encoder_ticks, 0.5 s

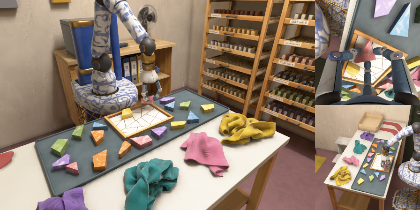R joints -35 6 -17 129 3 44 20, 370 104 80, 1 1 -100, 100 -8 1, 33, tips 0 -25 146, 20 12 146, -21 12 146. Torso joints 496. Base. Camera 1124 -415 531, -70 53 -48, 60 80 -1
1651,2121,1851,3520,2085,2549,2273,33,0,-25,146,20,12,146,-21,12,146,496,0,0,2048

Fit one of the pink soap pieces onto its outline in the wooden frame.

1719,2083,1819,3591,2064,2519,2064,18,0,-20,144,14,8,143,-14,8,143,496,0,0,2048
